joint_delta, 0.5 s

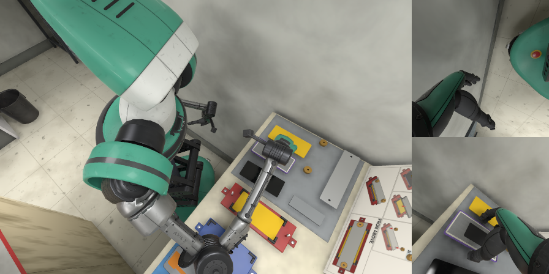R joints 59 32 -54 114 57 -76 7, 461 15 889, 0 0 -100, 53 85 0, 82, tips 15 -1 124, 24 95 125, 6 95 125, -10 40 66, -21 39 60. L joints -34 9 5 121 -7 -98 24, 96 308 605, -80 -2 -60, -51 -51 69, 96, tips 15 12 123, 21 -106 124, 4 -106 125, -13 -107 122, -28 -104 102. Torso joints 211. Base. Camera 275 -340 1574, -10 50 -86, 99 13 -4

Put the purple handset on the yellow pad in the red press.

R492502496498493509496493t500506500i500495500m500495500r500500500l500500500 B500500500
